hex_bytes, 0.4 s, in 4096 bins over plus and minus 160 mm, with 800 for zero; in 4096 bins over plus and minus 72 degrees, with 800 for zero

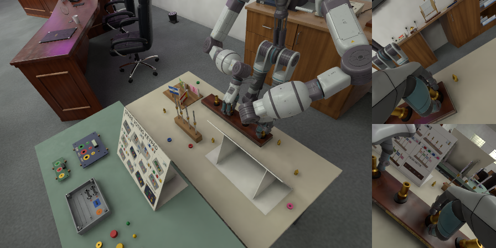R 142 958 965, -2 100 1, -72 -1 -69, 29, tips 21 32 153, 34 81 155, 9 81 155. L 291 959 767, 0 100 -1, -78 -1 -63, 29, tips 22 -32 153, 34 -81 155, 9 -81 155. Base. Camera 1017, -10 73 68, 99 14 0

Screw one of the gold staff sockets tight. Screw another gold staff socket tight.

7FE8028087FA7FF3A0AB38087FF80180081E80080081E7F58017FD7F98057FE3DAAA07FE8018017F37E28008007EB800800800800
